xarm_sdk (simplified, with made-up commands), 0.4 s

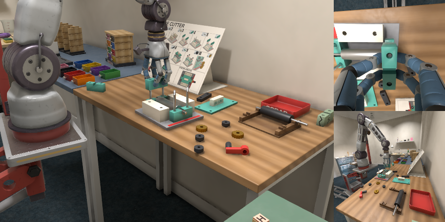R 711 53 934, -1 0 -100, -16 99 0, 17, tips 19 -16 146, 18 17 145, -18 16 146, -18 -17 145. Base. Camera 182 -938 1279, 46 80 -38, 87 -50 0
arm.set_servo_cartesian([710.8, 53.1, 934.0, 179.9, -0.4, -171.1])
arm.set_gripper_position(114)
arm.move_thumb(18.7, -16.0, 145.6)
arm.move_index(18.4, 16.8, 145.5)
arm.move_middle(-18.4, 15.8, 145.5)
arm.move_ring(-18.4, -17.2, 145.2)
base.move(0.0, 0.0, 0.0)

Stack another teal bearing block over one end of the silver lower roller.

arm.set_servo_cartesian([710.3, 53.5, 898.9, 179.9, -0.3, -171.0])
arm.set_gripper_position(15)
arm.move_thumb(18.6, 17.0, 125.7)
arm.move_index(18.4, -27.4, 115.7)
arm.move_middle(-18.4, -28.2, 114.9)
arm.move_ring(-18.4, 25.9, 116.0)
